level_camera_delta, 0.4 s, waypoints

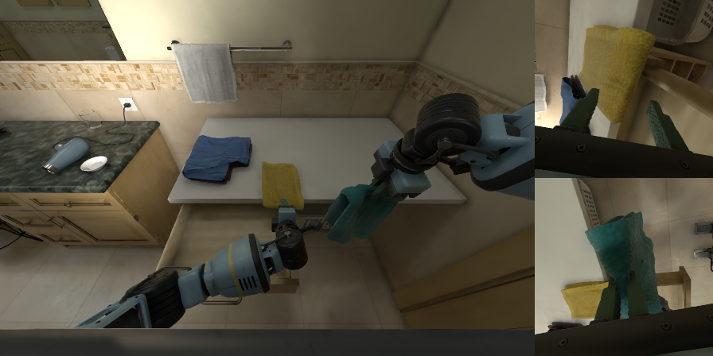R 267 340 287, 0 98 21, 1 21 -98, 10. L 56 537 360, -2 50 87, 0 87 -50, 64. Base. Head 0 46. Camera 1355, 0 72 70, 100 0 0

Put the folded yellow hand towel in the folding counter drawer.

R500500500500500500495 L499529552501501499500
